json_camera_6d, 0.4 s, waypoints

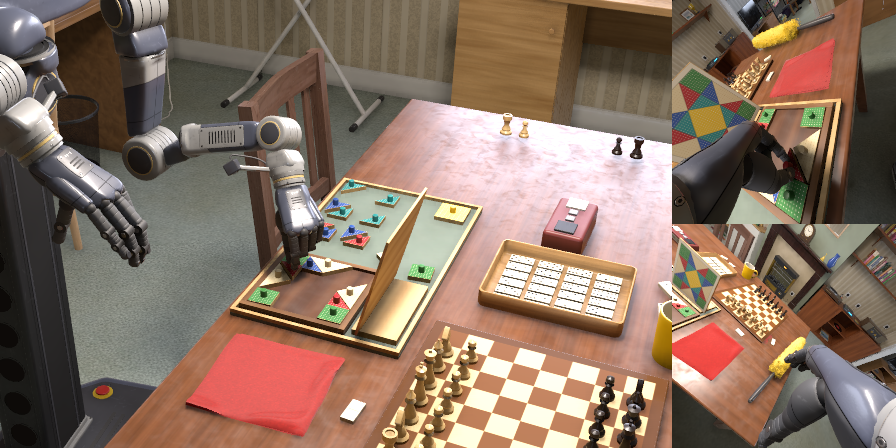R -306 23 1255, -2 86 51, 97 14 -20, 96, tips 15 -12 123, 21 106 124, 4 106 125, -13 107 122, -28 104 102. L -82 67 1810, -2 86 51, -38 -48 79, 0, tips 15 -37 125, 16 -60 125, 7 -44 66, -10 -41 59, -22 -41 54. Base. Camera 1024, 2 -86 -51
{"right": {"position": [-0.306, 0.023, 1.255], "rotation": [0.246, -0.489, 0.837, 0.969, 0.143, -0.202], "gripper": 0.096, "thumb": [0.015, -0.012, 0.123], "index": [0.021, 0.106, 0.124], "middle": [0.004, 0.106, 0.125], "ring": [-0.013, 0.107, 0.122], "little": [-0.028, 0.104, 0.102]}, "left": {"position": [-0.082, 0.067, 1.810], "rotation": [-0.926, 0.173, -0.334, -0.376, -0.477, 0.794], "gripper": 0.000, "thumb": [0.015, -0.037, 0.125], "index": [0.016, -0.060, 0.125], "middle": [0.007, -0.044, 0.066], "ring": [-0.010, -0.041, 0.059], "little": [-0.022, -0.041, 0.054]}, "base": [0.000, 0.000, 0.000]}

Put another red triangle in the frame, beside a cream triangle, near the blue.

{"right": {"position": [-0.307, 0.024, 1.255], "rotation": [0.246, -0.488, 0.837, 0.969, 0.142, -0.202], "gripper": 0.096, "thumb": [0.015, -0.012, 0.123], "index": [0.021, 0.106, 0.124], "middle": [0.004, 0.106, 0.125], "ring": [-0.013, 0.107, 0.122], "little": [-0.028, 0.104, 0.102]}, "left": {"position": [-0.084, 0.072, 1.814], "rotation": [-0.927, 0.173, -0.334, -0.375, -0.477, 0.795], "gripper": 0.000, "thumb": [0.015, -0.043, 0.123], "index": [0.017, -0.053, 0.123], "middle": [0.007, -0.044, 0.066], "ring": [-0.010, -0.040, 0.060], "little": [-0.021, -0.040, 0.054]}, "base": [0.000, 0.000, 0.000]}
